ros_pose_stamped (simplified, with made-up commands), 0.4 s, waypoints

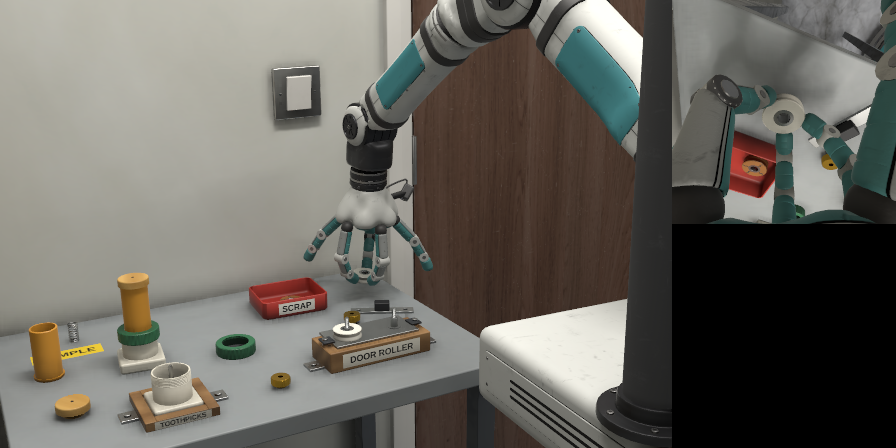R 705 111 43, 10 2 -99, -86 51 -8, 35, tips 0 -25 146, 101 -33 138, 15 21 147, -15 21 146, -101 -33 138. Base. Camera -524 627 499, 90 -34 -27, -36 -93 -3
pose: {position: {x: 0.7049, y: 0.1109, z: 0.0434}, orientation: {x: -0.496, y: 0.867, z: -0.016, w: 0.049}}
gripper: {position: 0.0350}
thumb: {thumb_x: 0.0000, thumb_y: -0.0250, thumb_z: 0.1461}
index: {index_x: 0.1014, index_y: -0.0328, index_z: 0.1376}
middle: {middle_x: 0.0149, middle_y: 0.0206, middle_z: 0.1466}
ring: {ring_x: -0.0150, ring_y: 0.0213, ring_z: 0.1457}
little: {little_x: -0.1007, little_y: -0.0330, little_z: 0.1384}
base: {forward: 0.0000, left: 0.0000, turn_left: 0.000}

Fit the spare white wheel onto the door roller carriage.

pose: {position: {x: 0.6483, y: 0.1230, z: 0.0866}, orientation: {x: -0.302, y: 0.931, z: -0.018, w: 0.205}}
gripper: {position: 0.0205}
thumb: {thumb_x: 0.0000, thumb_y: -0.0152, thumb_z: 0.1414}
index: {index_x: 0.0922, index_y: -0.0298, index_z: 0.1428}
middle: {middle_x: 0.0089, middle_y: 0.0116, middle_z: 0.1426}
ring: {ring_x: -0.0100, ring_y: 0.0143, ring_z: 0.1427}
little: {little_x: -0.0906, little_y: -0.0300, little_z: 0.1446}
base: {forward: -0.0002, left: 0.0000, turn_left: 0.000}
